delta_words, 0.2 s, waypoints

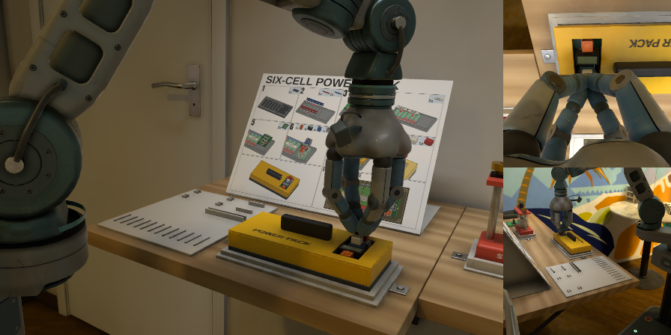R 159 215 579, 0 100 0, -19 0 98, 4, tips 0 -11 159, 12 0 159, 0 12 159, -11 0 159. Base. Camera 1095, 0 24 97, 100 -2 0

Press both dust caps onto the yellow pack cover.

R down 3 near 1 close 4t500506498i494500497m500494496r507500496 B500500500
